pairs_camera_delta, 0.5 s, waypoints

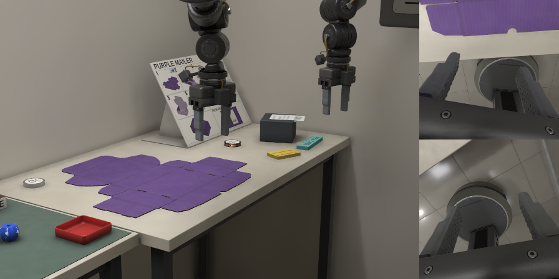R 364 -90 1844, -1 97 25, 76 -16 63, 70. L 7 -16 1549, -1 97 25, 76 -16 63, 70. Base. Camera 540, 0 -97 -25

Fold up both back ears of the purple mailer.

R: position x=-2 y=+1 z=+0 | L: position x=-1 y=+0 z=-1 | base forward=+64 left=+6 turn_left=+10.4
